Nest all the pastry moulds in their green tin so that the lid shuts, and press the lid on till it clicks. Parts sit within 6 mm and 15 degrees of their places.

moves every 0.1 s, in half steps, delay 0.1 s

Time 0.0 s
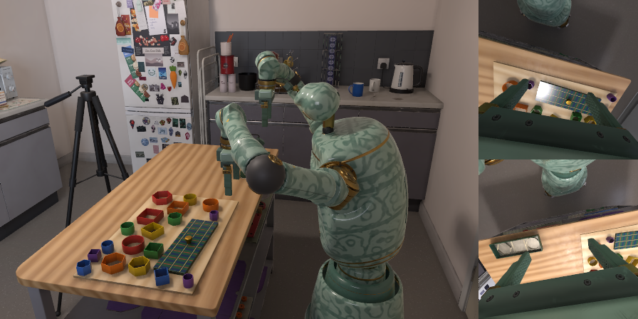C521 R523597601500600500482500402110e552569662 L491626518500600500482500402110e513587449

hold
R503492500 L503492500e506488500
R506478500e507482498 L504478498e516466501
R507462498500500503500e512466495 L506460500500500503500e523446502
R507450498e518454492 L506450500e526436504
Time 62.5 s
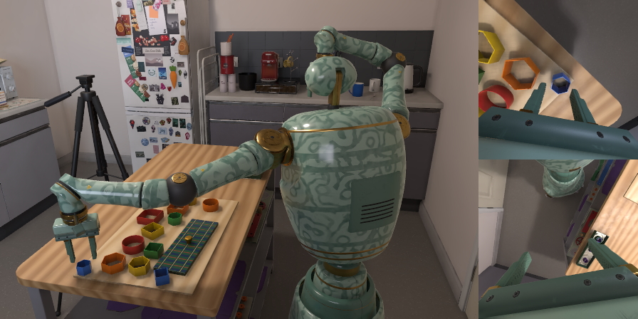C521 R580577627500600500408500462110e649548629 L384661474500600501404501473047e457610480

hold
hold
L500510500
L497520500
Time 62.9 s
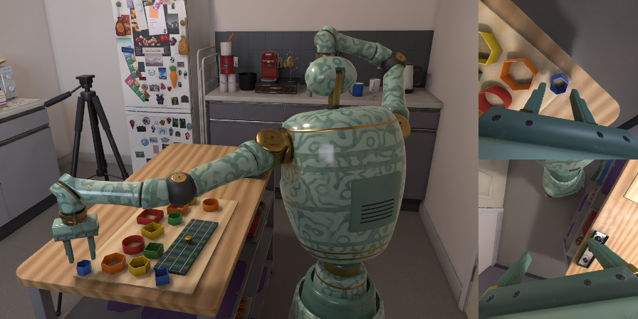C521 R580577627500600500408500462110e649548629 L384661473500600500404500473047e457610480

L497528500500498500500
L499532501
L501522501
L501506499500500500485
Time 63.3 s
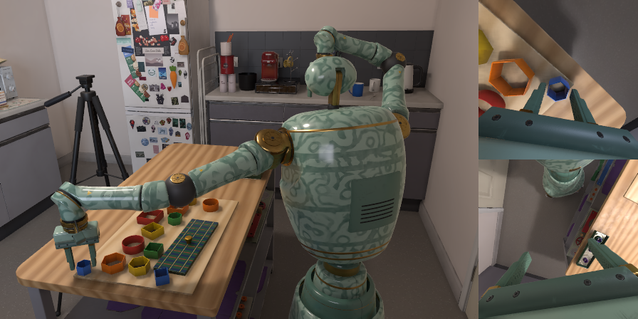C521 R580577627500600500408500462110e649548629 L384667473500600500404500472047e456611481

L501500499
hold
L500500500
L500500500500500500494
hold
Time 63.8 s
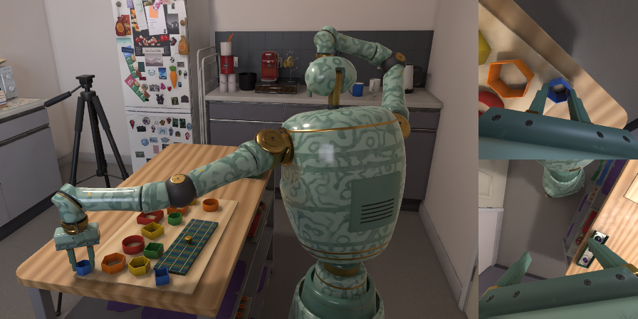C521 R580577627500600500408500462110e649548629 L384668473500600500404500472036e456612481

hold
L500464500
L503434503
L515440519500498500500
L528462541500496500500e525508469
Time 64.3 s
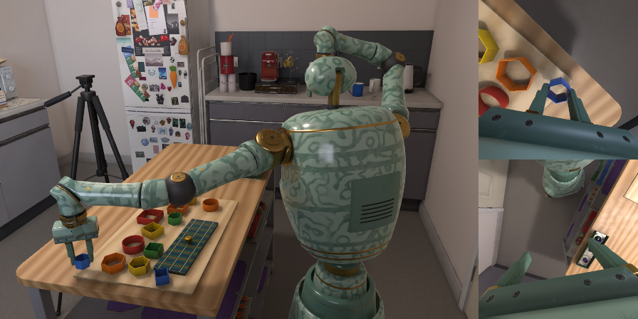C521 R580577627500600500408500462110e649548629 L384661474500600500404500472036e457609480

L543476566500494500500e530514463
L554482583501494499500e531510466
L562488590500494497500e525500472
L563494591501494496500e520494478
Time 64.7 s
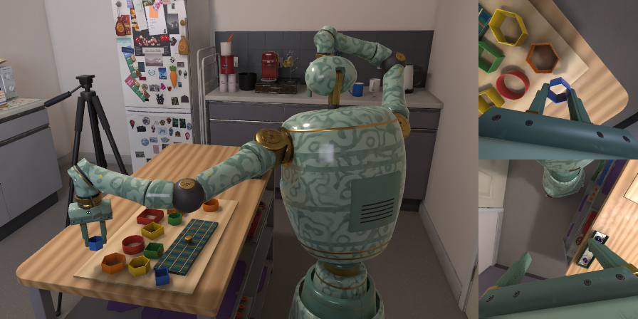C521 R580577627500600500408500462110e649548629 L394654489498600499405498467036e465611471

L562496593503494497500e512492484
L560496592503494497500e507488493
L560496592503494497500e499484499
L560498592501496499500e495486503
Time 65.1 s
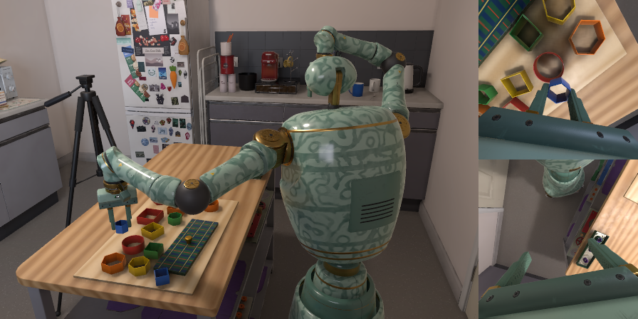C521 R580577627500600500408500462110e649548629 L405654507499600499407499464036e467610468

L559498593501496499500e484482512
L561496594501494499500e480482517
L560496592501494499500e474480523
L560498592501494499500e471486530
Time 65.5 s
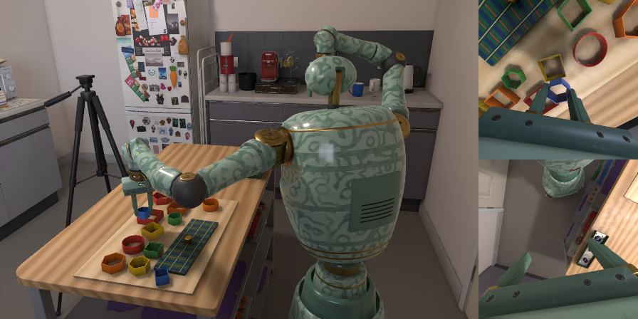C521 R580577627500600500408500462110e649547629 L418653527499600499408499460036e464606470

L561498594501494499500e465484539
L561498594501494499500e462484546
L560498592501494499500e459484555
L559498590501494499500e460482563
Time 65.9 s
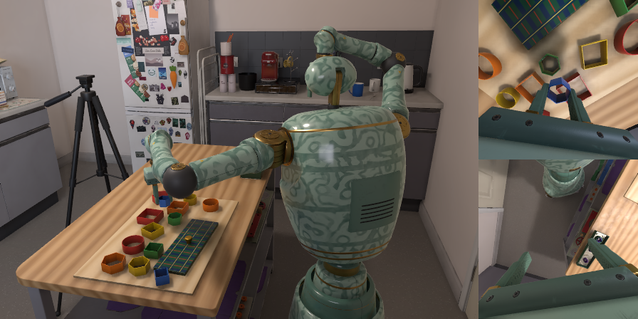C521 R580577627500600500408500462110e649548629 L431653547499600499410499456036e457602479

L558500592501494499500e457486572
L559500593501496499500
L560498592501496499500
L559498590500494500500
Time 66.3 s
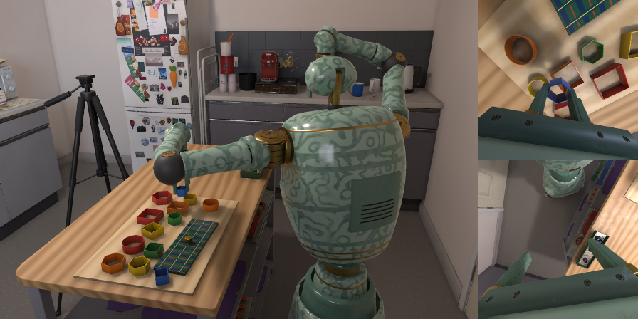C521 R580578627500600500408500462110e649548629 L444653567500600499412499452036e448599494

L559498590500494500500
L559498593501494499500
L558500592503494500500e489482600
L558500592503494500500
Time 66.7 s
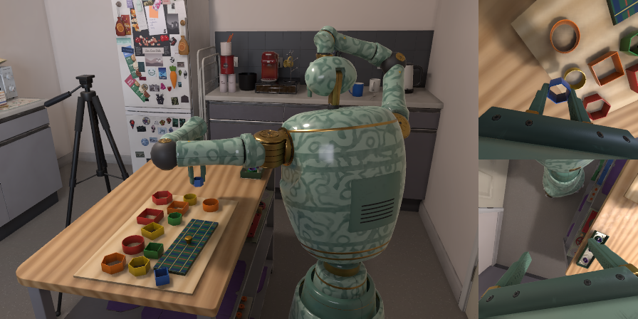C521 R580577627500600500408500462110e649548629 L457653587500600499415499448036e442597516

L558498592501494501500
L559500590500496500500
L558500592501494499500
L558500592503494500500
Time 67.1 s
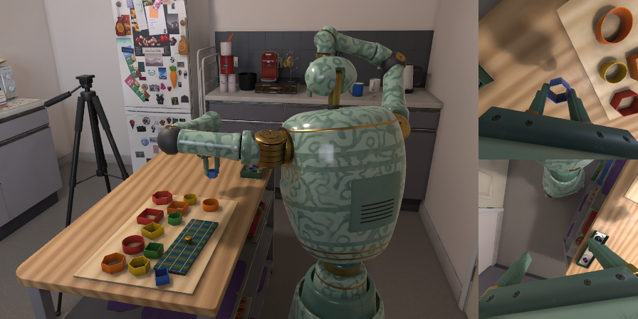C521 R580577627500600500408500462110e649548629 L471654610500600499417499444036e444593546

L558500592503494500500
L558500592503494500500
L556502593503494500500
L556502593501496501500
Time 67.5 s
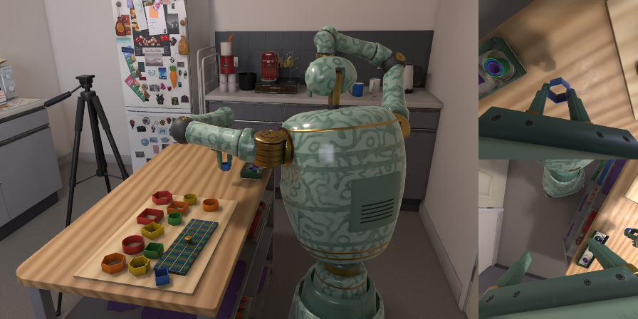C521 R580577627500600500408500462110e649548629 L483654627500600499420499440036e451592562

L558502592501496501500
L558500592503494500500
L556502593503494500500
L555504592501494501500
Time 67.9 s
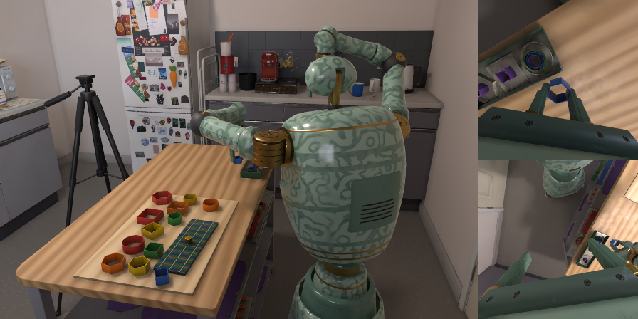C521 R580577627500600500408500462110e649548629 L495655647500600499422499437036e465593581

L550504582503494503500
L542502570504494501500
L530502551
L517502532503498500500
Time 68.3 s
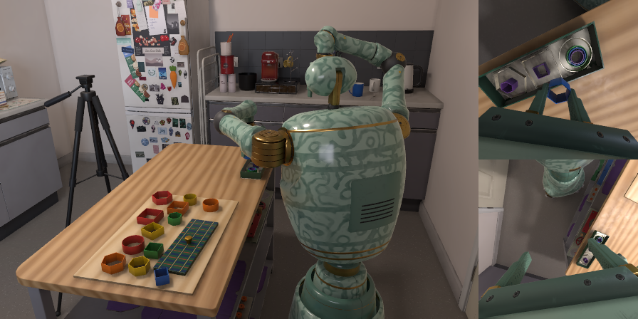C521 R580577627500600500408500462110e649548629 L507656665500600499425499434036e486596596

hold
L499500504
hold
hold
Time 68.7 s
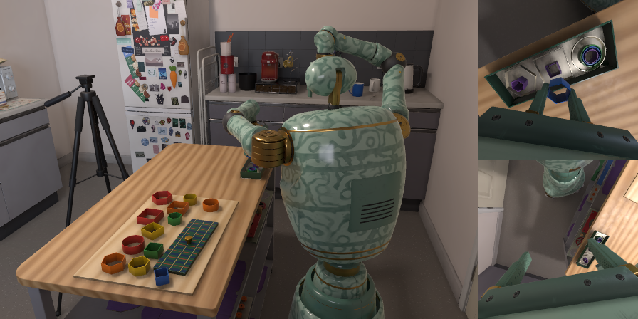C521 R580577627500600500408500462110e649548629 L509657669500600500426500433036e492597598

L500498497
B502495502
B506487505
B511478509
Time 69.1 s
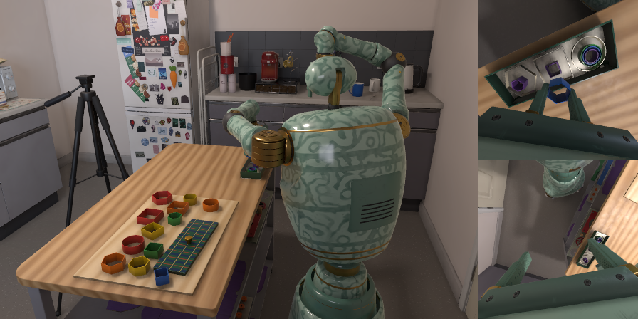C521 R580577627500600500408500462110e649548630 L509656669500600500426500433036e492597599

L503500503499500501500 B515470512
B517464514
B518461515
B519460515
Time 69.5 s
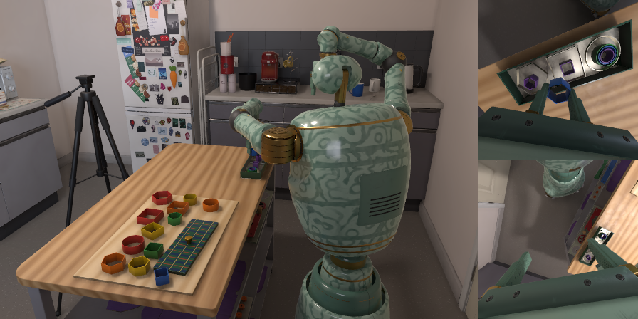C521 R586578638500600500409500459110e655548642 L514657677500600499428500430036e499597606

B518462514
L500500500 B516467513
B513473511
B509481507
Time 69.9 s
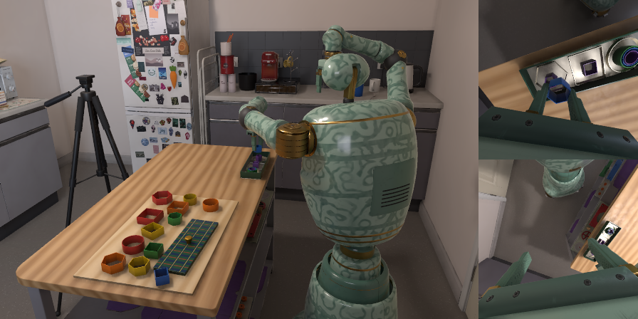C521 R593578651500600499411500455110e661548658 L519657688500600499431499427036e508597616

B505490503
hold
hold
hold
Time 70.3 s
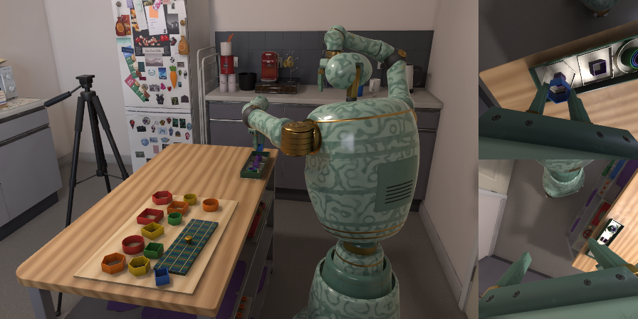C521 R595577656500600499411500453110e663548664 L521657691500600499432499426036e510597619

hold
hold
hold
L500516497500502500500
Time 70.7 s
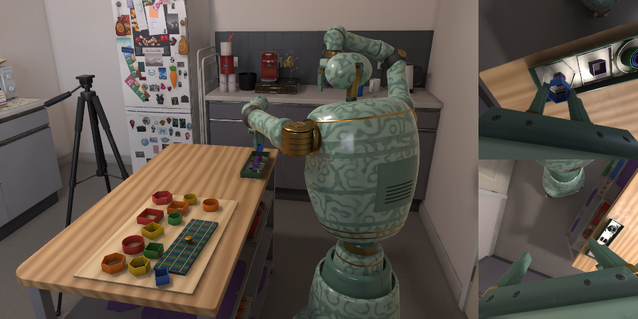C521 R595577656500600499411500453110e663548664 L521657691500600499432500426036e510597619

L501534496500504500500
L500538497
L500532500
L501534499
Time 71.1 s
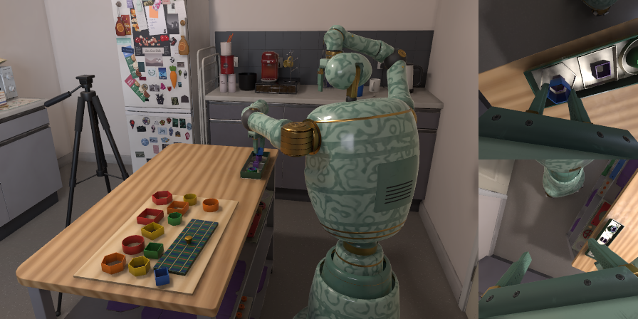C521 R595577656500600500411500453110e663548664 L521662691500600499431499428036e510600619

L501536499
L501528499
L500514500
hold
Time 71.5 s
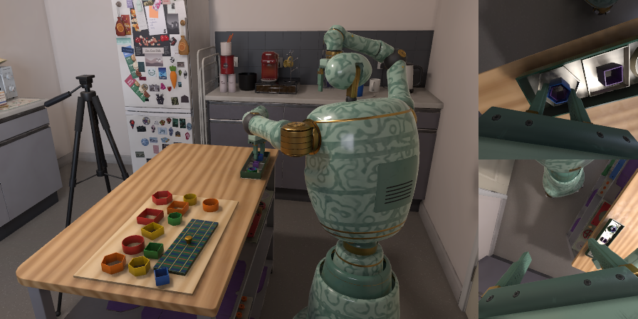C521 R595577656500600500411500453110e663548664 L521670691500600499431499428036e511604619

hold
hold
L499498499500500500510
L499498499500500500506
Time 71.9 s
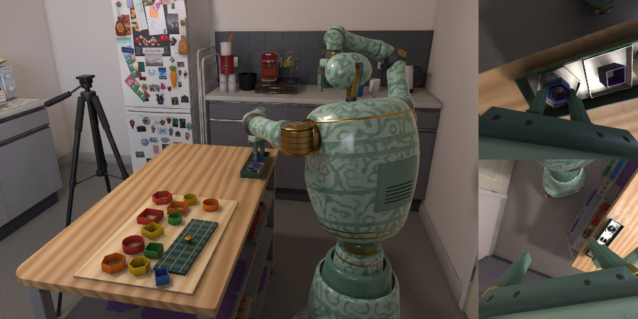C521 R595577655500600500411500453110e663548664 L521670691500600499431500428036e511605619

hold
hold
L501484499
L501458499
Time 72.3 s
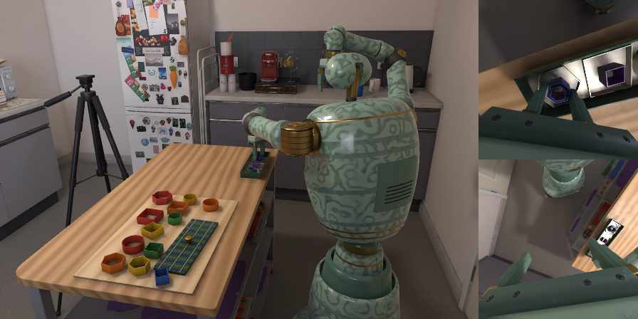C521 R595577655500600500411500453110e663548664 L521670690500600499431500428042e511605619

L496448486500502500500
L485458463500504500500
L472474435500506500505
L462484410500506500500e403474429
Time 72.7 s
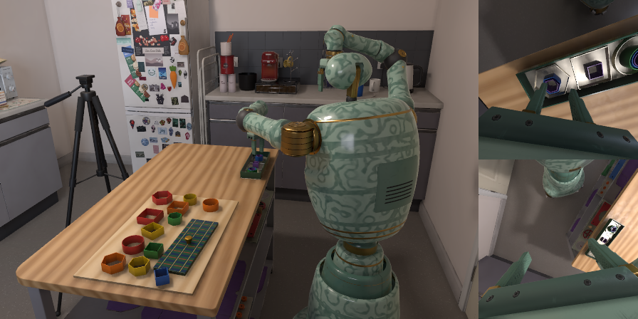C521 R595577656500600499411500453110e663548664 L518661685499600500430500429042e504599616

L459490396499506499500
L457494392497506497500
L456496393499506499500
L459498393499506499500
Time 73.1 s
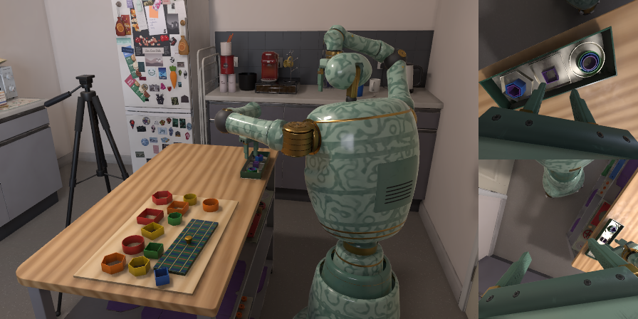C521 R595577655500600499411500453110e663548664 L508659661499600501426500433047e480595593

L459498393497506500500
L457496392497506500500
L457498392499506499500
L459498393497508497500
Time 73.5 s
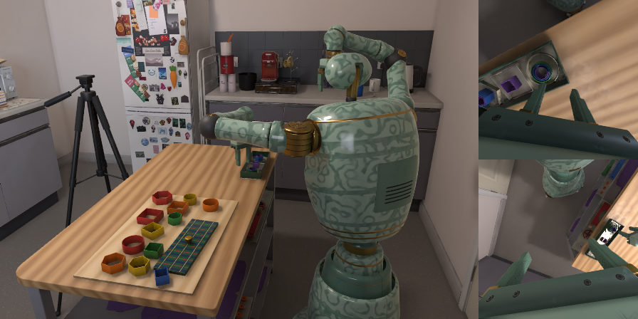C521 R595577655500600499411500453110e663548664 L499658641499600501423500436047e471594577

L459498393496508499500
L460500392497506500500
L461500393497506500500
L461498393499506499500
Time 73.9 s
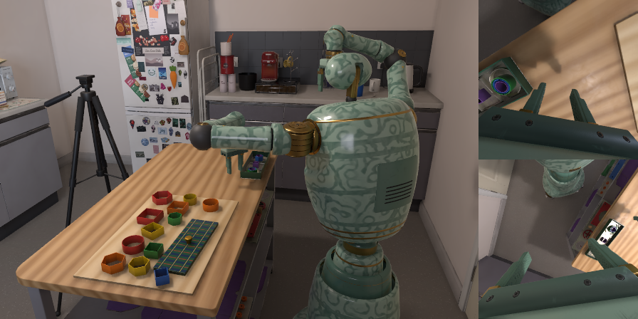C521 R595577655500600499411500453110e663548664 L490658618500600500420500440047e466595552

L461498393500506500500
L463500392499506501500
L463500392497506500500
L463500392497506500500
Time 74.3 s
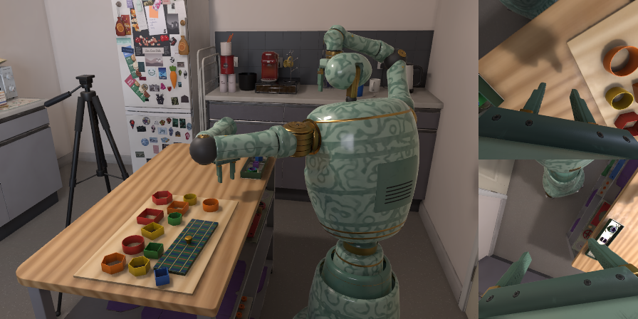C521 R595577655500600499411500453110e663548664 L481657595500600501417500444047e470598525

L463502392497508500500
L463502392499508499500e565518397
L466500391499506499500e571518408
L466502391499506501500e576520418
